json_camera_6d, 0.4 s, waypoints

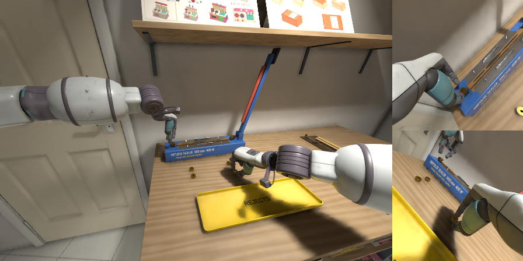R 184 177 593, -9 69 71, -51 -65 56, 4, tips 21 40 153, 24 75 155, 9 55 79. L -127 36 676, 1 89 45, -13 45 -89, 14, tips 21 -34 153, 23 -82 155, 9 -54 93. Base. Head 14 26. Camera 453, 0 -90 -44
{"right": {"position": [0.184, 0.177, 0.593], "rotation": [-0.853, 0.318, -0.413, -0.514, -0.646, 0.565], "gripper": 0.004, "thumb": [0.021, 0.040, 0.153], "index": [0.024, 0.075, 0.155], "middle": [0.009, 0.055, 0.079]}, "left": {"position": [-0.127, 0.036, 0.676], "rotation": [0.992, 0.050, -0.120, -0.130, 0.447, -0.885], "gripper": 0.014, "thumb": [0.021, -0.034, 0.153], "index": [0.023, -0.082, 0.155], "middle": [0.009, -0.054, 0.093]}, "base": [0.000, 0.000, 0.000], "head": [0.243, 0.453]}

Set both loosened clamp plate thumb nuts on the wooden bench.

{"right": {"position": [0.183, 0.176, 0.596], "rotation": [-0.925, 0.070, -0.373, -0.315, -0.689, 0.653], "gripper": 0.000, "thumb": [0.023, 0.051, 0.150], "index": [0.025, 0.064, 0.152], "middle": [0.009, 0.056, 0.078]}, "left": {"position": [-0.127, 0.036, 0.676], "rotation": [0.990, 0.054, -0.128, -0.138, 0.441, -0.887], "gripper": 0.015, "thumb": [0.021, -0.034, 0.153], "index": [0.023, -0.082, 0.155], "middle": [0.009, -0.054, 0.093]}, "base": [0.000, 0.000, 0.000], "head": [0.243, 0.454]}
